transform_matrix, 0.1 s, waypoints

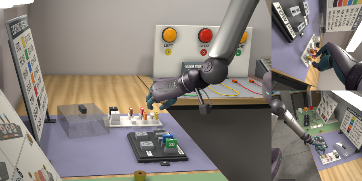R 504 169 908, 28 -69 -67, 94 32 6, 9, tips 15 30 124, 15 64 125, 7 44 74, -10 40 66, -21 39 60. Camera 407 1306 1231, 14 -96 -23, -99 -15 3
matrix: -0.179 0.944 0.277 0.504 0.649 0.325 -0.688 0.169 -0.740 0.056 -0.670 0.908; gripper: 0.009; thumb: 0.015 0.030 0.124; index: 0.015 0.064 0.125; middle: 0.007 0.044 0.074; ring: -0.010 0.040 0.066; little: -0.021 0.039 0.060

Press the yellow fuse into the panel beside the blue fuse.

matrix: -0.181 0.944 0.276 0.504 0.651 0.326 -0.686 0.169 -0.737 0.056 -0.673 0.901; gripper: 0.007; thumb: 0.014 0.030 0.124; middle: 0.007 0.043 0.074; ring: -0.010 0.040 0.065; little: -0.021 0.039 0.059
